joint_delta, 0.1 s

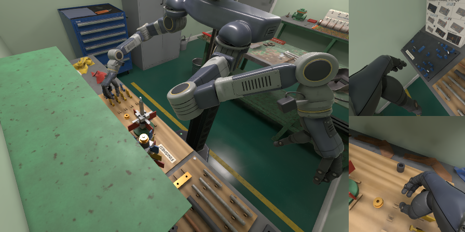R joints 70 61 -103 92 78 -41 12, 486 -184 135, -14 41 -90, 97 26 -3, 19, tips 15 30 124, 24 64 125, 6 64 125, -10 40 65, -21 39 59. L joints 28 86 57 105 -72 -93 -34, 179 619 423, 0 0 -100, 2 -100 0, 96, tips 15 12 123, 21 -106 124, 4 -106 125, -13 -107 122, -28 -104 102. Torso joints 731. Base. Camera 584 617 791, -38 -56 -74, -86 50 7

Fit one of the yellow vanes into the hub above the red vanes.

R524487512420584503364504t500498501i500502500m500502501r500500500l500500501 L500500499500500500500500 B500500500
